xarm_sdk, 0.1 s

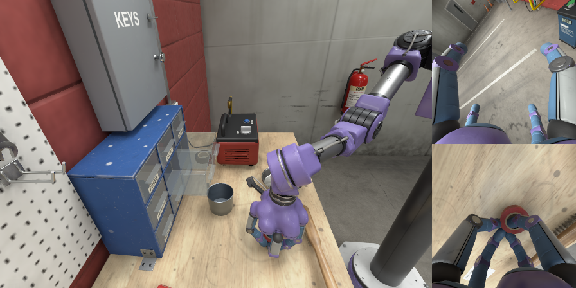R 779 -278 24, 4 -5 -100, -59 81 -6, 16, tips 0 -19 177, 21 1 178, -2 17 176, -8 0 171. L 466 696 609, 60 62 -50, 72 -69 1, 195, tips 0 110 179, 110 0 179, 0 -110 179, -110 0 179. Camera 1097 -87 574, -53 -67 -52, -76 65 -7
right.set_servo_cartesian([778.8, -278.5, 24.5, -176.5, 0.2, -143.8])
right.set_gripper_position(72)
right.move_thumb(0.0, -19.3, 177.0)
right.move_index(20.7, 0.5, 177.5)
right.move_middle(-2.4, 16.8, 176.1)
right.move_ring(-8.2, -0.2, 170.8)
left.set_servo_cartesian([466.4, 696.2, 608.9, 178.4, -60.0, 47.8])
left.set_gripper_position(850)
left.move_thumb(0.0, 109.8, 178.8)
left.move_index(109.9, 0.0, 178.8)
left.move_middle(0.0, -109.9, 178.8)
left.move_ring(-109.9, 0.0, 178.8)

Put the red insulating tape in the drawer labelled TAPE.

right.set_servo_cartesian([779.7, -279.1, 41.0, -175.3, 3.2, -143.5])
right.set_gripper_position(6)
right.move_thumb(0.0, -11.0, 172.6)
right.move_index(5.3, -2.1, 169.1)
right.move_middle(5.2, 8.4, 171.4)
right.move_ring(-7.7, 0.0, 170.4)
left.set_servo_cartesian([466.5, 696.1, 608.9, 178.4, -60.0, 47.8])
